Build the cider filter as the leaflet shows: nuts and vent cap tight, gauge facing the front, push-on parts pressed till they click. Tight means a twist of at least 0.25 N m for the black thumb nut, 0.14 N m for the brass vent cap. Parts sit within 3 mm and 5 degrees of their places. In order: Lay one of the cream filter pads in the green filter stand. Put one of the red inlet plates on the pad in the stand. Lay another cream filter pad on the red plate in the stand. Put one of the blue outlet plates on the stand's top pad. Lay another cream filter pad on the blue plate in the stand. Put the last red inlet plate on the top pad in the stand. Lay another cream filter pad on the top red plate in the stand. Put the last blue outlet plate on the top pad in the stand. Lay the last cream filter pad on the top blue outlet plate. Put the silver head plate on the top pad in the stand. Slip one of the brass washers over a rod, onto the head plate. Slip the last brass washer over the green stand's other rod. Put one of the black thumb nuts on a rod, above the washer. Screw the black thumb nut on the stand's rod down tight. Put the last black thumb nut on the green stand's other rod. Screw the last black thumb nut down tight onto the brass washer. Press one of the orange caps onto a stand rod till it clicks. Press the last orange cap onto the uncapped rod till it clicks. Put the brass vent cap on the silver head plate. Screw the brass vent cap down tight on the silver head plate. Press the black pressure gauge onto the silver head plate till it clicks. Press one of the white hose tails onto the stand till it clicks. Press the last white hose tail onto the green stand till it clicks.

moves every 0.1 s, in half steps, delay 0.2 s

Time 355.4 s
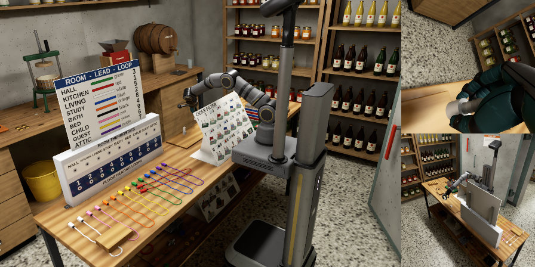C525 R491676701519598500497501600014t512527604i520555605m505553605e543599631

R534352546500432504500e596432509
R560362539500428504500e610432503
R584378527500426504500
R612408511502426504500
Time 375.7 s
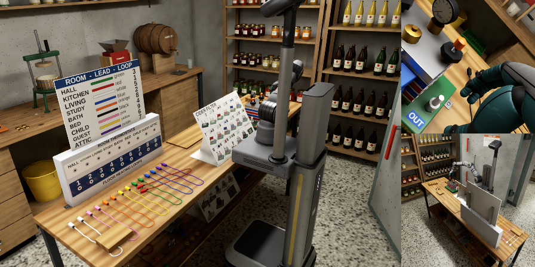C525 R626654720494600494415498552040t513513604i519565605m505566605e623595638

R514472472
hold
hold
hold
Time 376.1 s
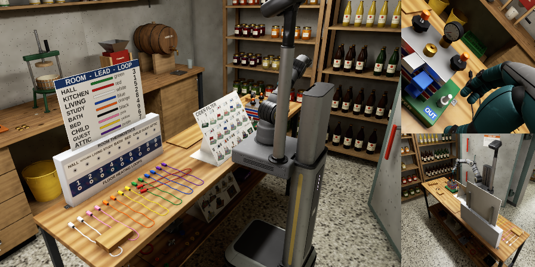C525 R631645711494600494415499552040t513513604i519566605m505566605e623591633

hold
hold
hold
hold
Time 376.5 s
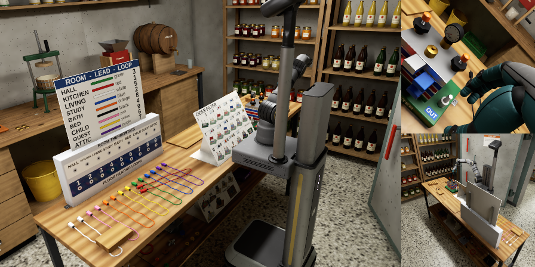C525 R632645711494600493415499552040t513513604i519566605m505566605e623591633

hold
hold
hold
hold
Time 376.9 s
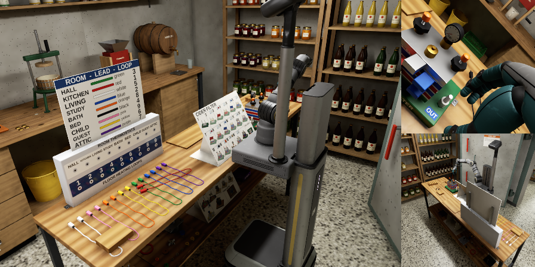C525 R631645711494600493415499552040t513513604i519566605m505566605e623591633

done
